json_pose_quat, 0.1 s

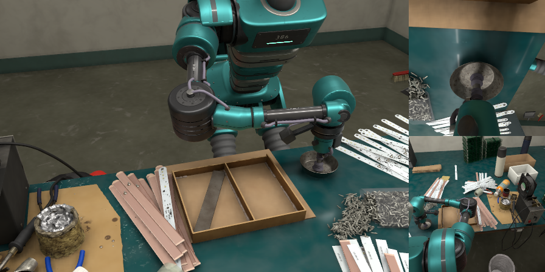R 389 8 4, 0 0 -100, -95 -32 0, 0. Camera 1026 -397 566, -81 18 -56, 22 98 0
{"arm": {"position": [0.389, 0.008, 0.004], "rotation": [0.000, 0.812, -0.584, 0.000], "gripper": 0.000}}

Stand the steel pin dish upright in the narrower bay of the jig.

{"arm": {"position": [0.389, 0.008, 0.011], "rotation": [0.001, 0.812, -0.584, 0.000]}}
